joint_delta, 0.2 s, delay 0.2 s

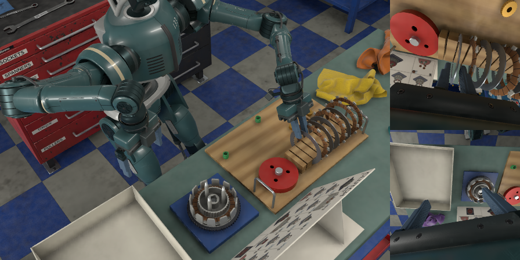R joints -7 118 26 105 -58 99 -155, 360 -389 1187, 0 0 -100, 0 100 0, 110. L joints 80 23 -78 83 63 -79 43, 600 71 988, 41 -10 -91, 25 97 0, 20. Torso joints 416. Base. Camera 902 -828 2032, -43 51 -74, 81 59 -6

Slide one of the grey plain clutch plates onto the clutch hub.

L500501500500500500500480 B500500500
